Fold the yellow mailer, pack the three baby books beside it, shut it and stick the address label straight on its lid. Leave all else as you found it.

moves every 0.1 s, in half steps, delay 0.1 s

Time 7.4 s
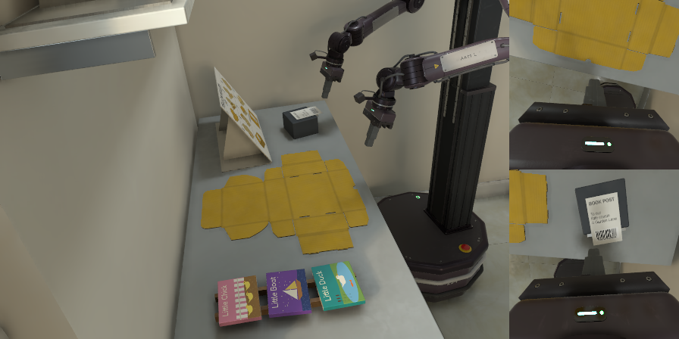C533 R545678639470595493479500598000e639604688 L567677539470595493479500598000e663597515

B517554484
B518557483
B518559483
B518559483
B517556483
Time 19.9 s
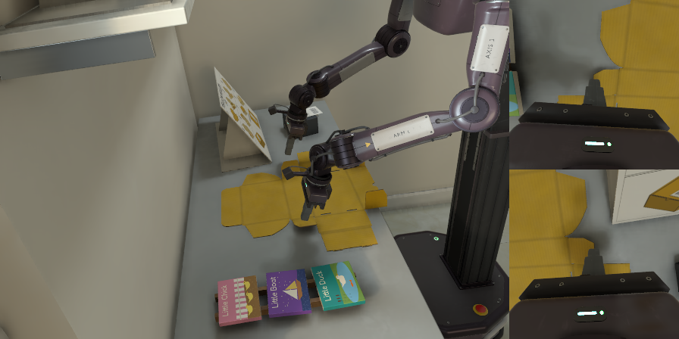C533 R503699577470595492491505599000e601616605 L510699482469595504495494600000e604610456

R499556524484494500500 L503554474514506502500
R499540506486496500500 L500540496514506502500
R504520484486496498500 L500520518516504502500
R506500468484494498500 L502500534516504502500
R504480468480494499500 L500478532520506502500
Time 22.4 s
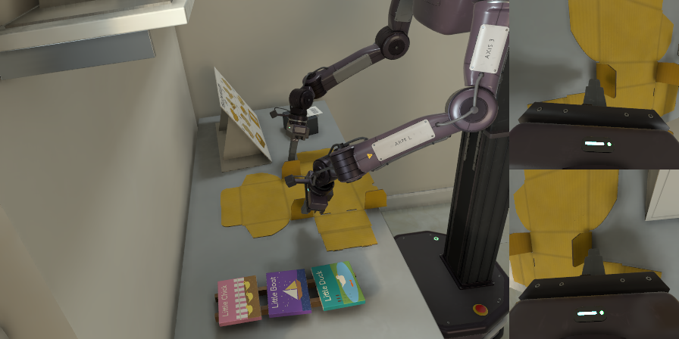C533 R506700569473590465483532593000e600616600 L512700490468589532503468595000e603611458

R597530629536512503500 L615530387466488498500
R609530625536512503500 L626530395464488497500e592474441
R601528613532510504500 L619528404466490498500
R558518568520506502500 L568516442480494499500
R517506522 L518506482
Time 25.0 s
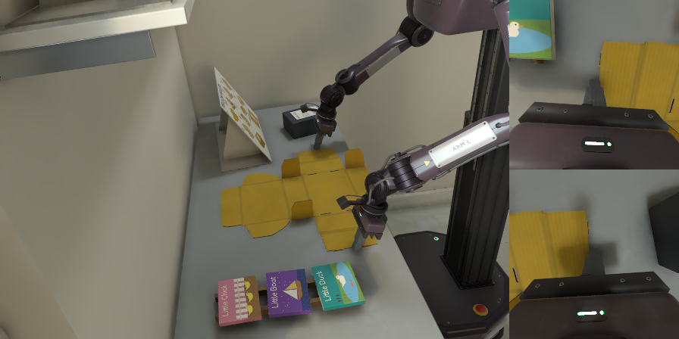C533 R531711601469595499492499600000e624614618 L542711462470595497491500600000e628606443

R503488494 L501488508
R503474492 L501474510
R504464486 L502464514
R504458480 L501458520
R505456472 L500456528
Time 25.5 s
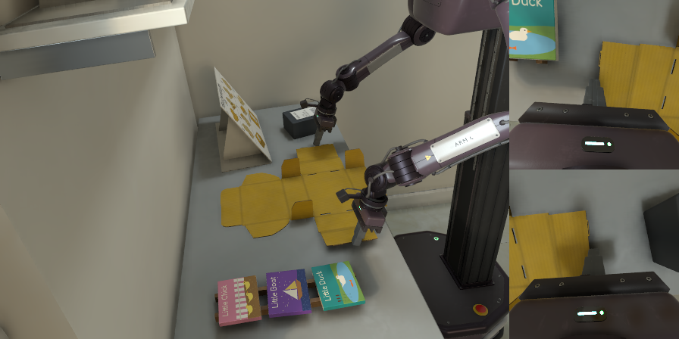C533 R531705600469595499492498600000e627614619 L542706463470595496491501600000e630605442

R504460466e510496501 L500458534
R505466460 L497462540
R505470456 L496468544
R505476456 L498476546
R505484458 L499484542
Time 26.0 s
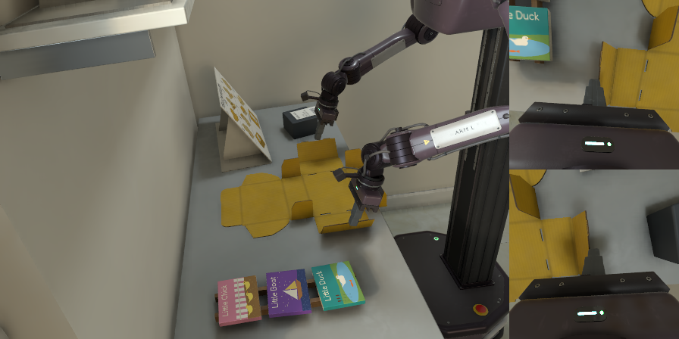C533 R532695592469595499492498600000e629613619 L542695472470595497491501600000e632604441

R504494470 L500494530
R503500488
R500512514 L503512488
R499524536 L504524466
R498536546 L506536454
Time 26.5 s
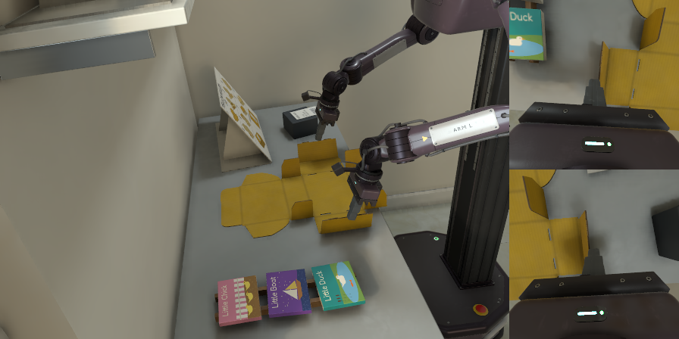C533 R532695590469595499492499600000e629613619 L542695474470595497491500600000e632605442

R498546548 L506544454
R499548540 L505548462
R506536529500500500530 L507536473500502500540
R544486516508502497500 L527488497499512492540e502486482
R585438501519500496500 L548442522500524484540
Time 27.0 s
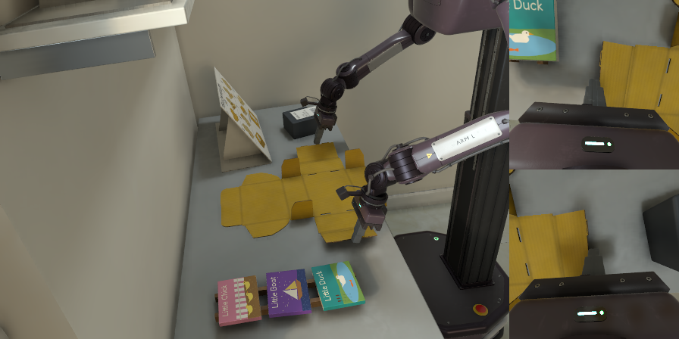C533 R532704601470595500492498600000e628613620 L543705463471596498493500600000e631604441

R596426474522482505500 L539426543500540482540
R585440448521458513500 L519436557498554486540
R561466429516434520500 L484458564499564492540
R543486417511418526500 L459482569500570496540
R535492412511412528500 L449490570500572500540
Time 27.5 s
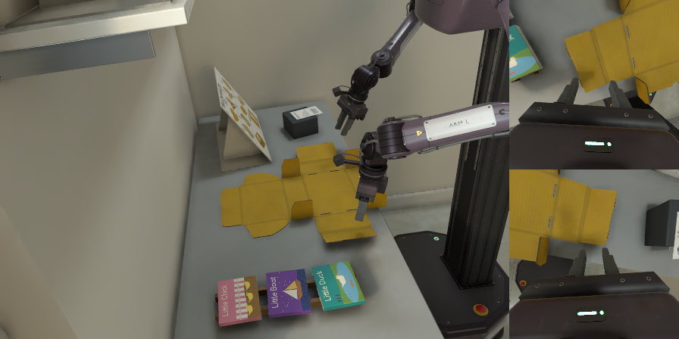C533 R554689588458591502458479588030e637600640 L547690477483598508540500592065e627601437

R540492410511412528500 L453490571502570500538
R544490409509412527500 L457488569502570500500
R546492407508412529500 L457488567502570502500
R546498403508412529500 L457488567502570502500
R547508401509418525500 L457494567502566502500
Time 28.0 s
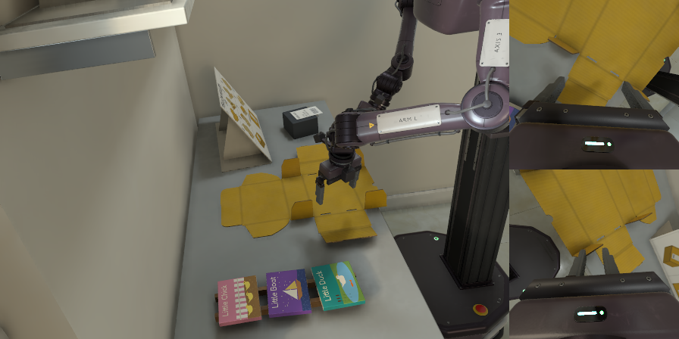C533 R565688562447579468415454527030e629596647 L533687497491598518589500546110e606605445

R541538400506444517500 L460520560502554500500
R533570399503472508500 L467550550500540500500
R529586401501488504500 L479574536500522502500
R523584412 L489582521
R515550447 L497554508
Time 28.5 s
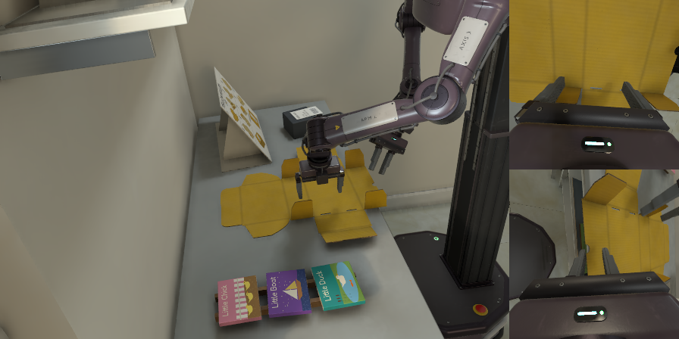C533 R573704535453574452418444493030e625608631 L524700511499598520600500508110e587604459

R508514483 L500516502
hold
hold
hold
hold
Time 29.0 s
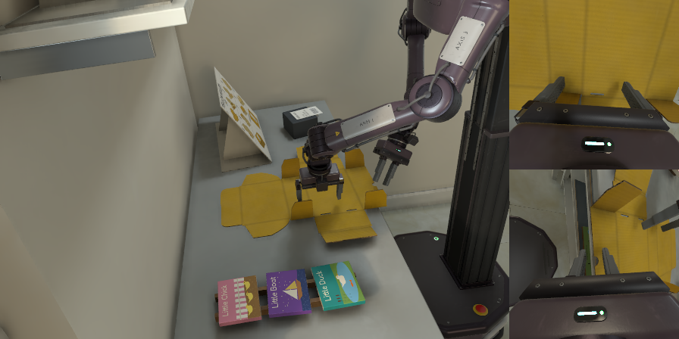C533 R575708530453574452418444493030e625612623 L524704511498598520600500509110e586605463

R498500500 L500500500
R498500502 L500500500
R498500502
hold
hold
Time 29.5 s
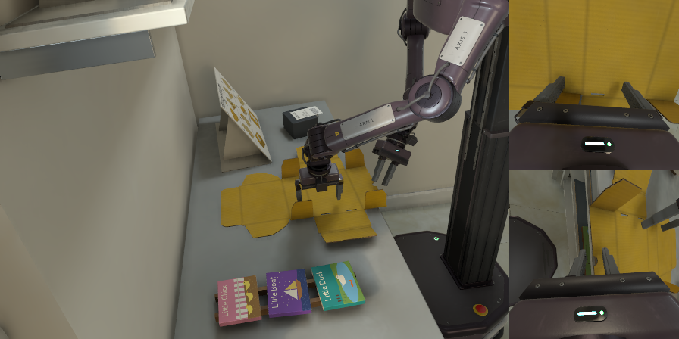C533 R574708531453574452418444493030e625612623 L523704511498598520600500509110e586605463

hold
R490518485 L504520499
R477534473498500500500 L504540499500502498500
R475524477 L502536498
R481508490 L500520500
R492492499 L502512502
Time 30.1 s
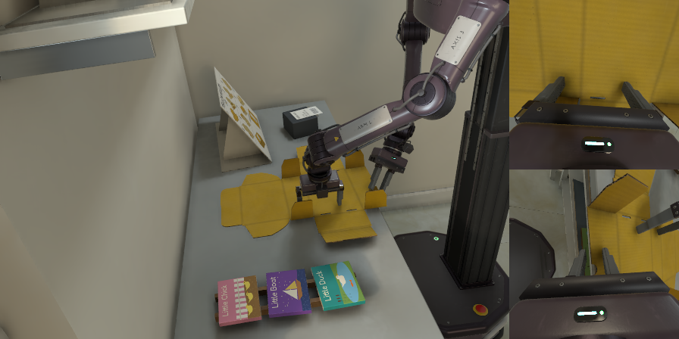C533 R570713526453574452418444494030e622615617 L524711511499598521600499508110e584605467

R494478501 L506516501
R490462501 L506516501
R486454500500500498500
R474454499501500494500
R463460493502500488500
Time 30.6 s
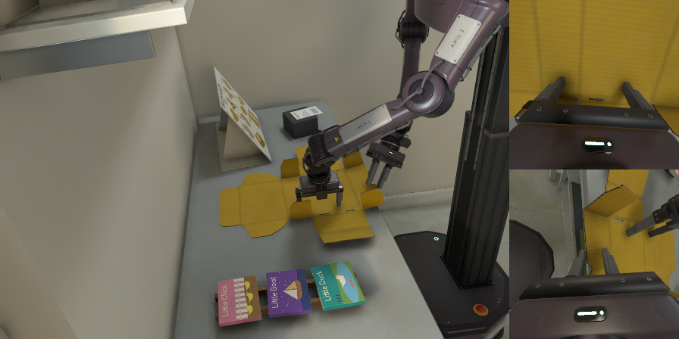C533 R568706526454575452417445493031e622614620 L523711511498598520600500508110e583605468

R451472488501502476500
R446486483501502464500
R454500484502502454500
R465510488504502448469
R479506493503500460500
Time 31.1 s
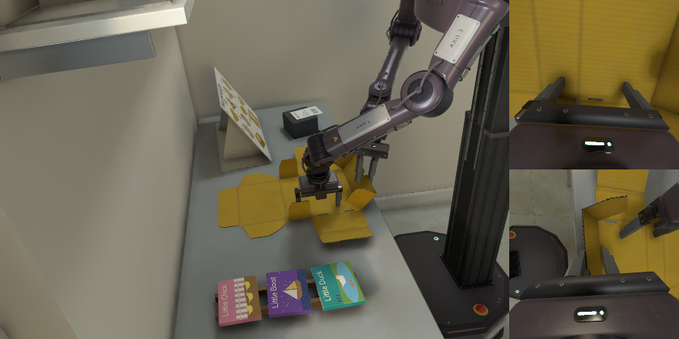C533 R559701524478586454404472492031e614615618 L523711511498598520600500508110e583605468

R483504494501502476500
hold
R494498499500500498500
hold
hold
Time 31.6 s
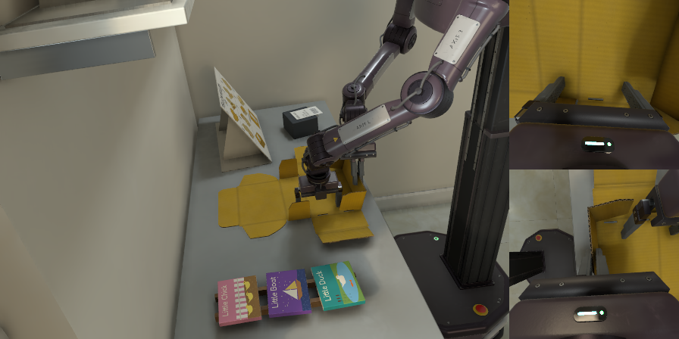C533 R554701522495589455401491493003e607616610 L523711511499598520600500508110e583605468

L510516501502500500500
hold
hold
R510504501501498492500 L492490497496500500488
R508504501 L472468495490500501500
